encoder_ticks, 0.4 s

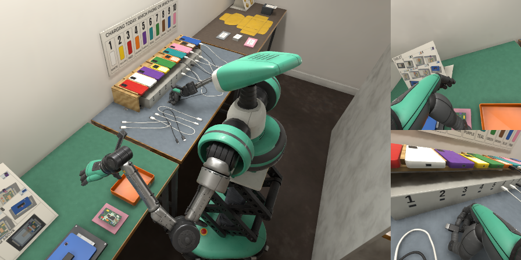R joints 80 66 -99 106 27 -53 122, 569 -290 -3, 30 31 -90, 71 -70 0, 5, tips 17 32 106, 18 61 108, 6 44 74, -10 40 66, -22 40 59. L joints 6 54 33 124 53 -96 36, 436 428 203, 7 -16 -98, -91 -42 0, 96, tips 15 12 123, 21 -106 124, 4 -106 125, -13 -107 122, -28 -104 102. Torso joints 228. Base. Camera -66 763 1014, 27 -64 -72, -89 -45 6
2962,2796,924,3255,2360,1446,3431,5,17,32,106,18,61,108,6,44,74,-10,40,66,-22,40,59,2111,2659,2420,3462,2654,956,2462,96,15,12,123,21,-106,124,4,-106,125,-13,-107,122,-28,-104,102,228,0,0,2048

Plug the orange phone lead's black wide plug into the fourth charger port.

2956,2791,924,3247,2355,1450,3436,0,20,46,98,21,46,99,6,44,71,-10,40,63,-21,40,57,2112,2661,2417,3461,2654,956,2463,96,15,12,123,21,-106,124,4,-106,125,-13,-107,122,-28,-104,102,228,0,0,2048
